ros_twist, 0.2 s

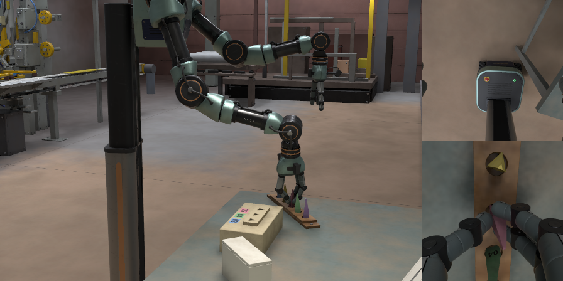R 476 -322 861, 4 15 -99, 92 37 9, 0, tips 0 -8 146, 12 7 147, -12 8 147. L 614 92 1105, 0 0 -100, 0 -100 0, 126, tips 0 75 145, 12 -74 147, -12 -74 147. Base. Camera 298 -1989 1395, -4 98 -20, 100 4 0

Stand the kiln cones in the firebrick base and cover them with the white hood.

right_twist: {linear: {x: 0.001, y: 0.001, z: 0.045}, angular: {x: 0.00, y: 0.00, z: 0.00}}
right_gripper: {position: 0.000}
right_thumb: {thumb_x: 0.000, thumb_y: 0.039, thumb_z: -0.018}
right_index: {index_x: 0.000, index_y: -0.030, index_z: -0.013}
right_middle: {middle_x: 0.000, middle_y: -0.030, middle_z: -0.013}
left_twist: {linear: {x: 0.000, y: 0.000, z: 0.000}, angular: {x: 0.00, y: 0.00, z: 0.00}}
left_gripper: {position: 0.126}
left_thumb: {thumb_x: 0.000, thumb_y: 0.000, thumb_z: 0.000}
left_index: {index_x: 0.000, index_y: 0.000, index_z: 0.000}
left_middle: {middle_x: 0.000, middle_y: 0.000, middle_z: 0.000}
cmd_vel: {linear: {x: 0.000, y: 0.000}, angular: {z: 0.00}}
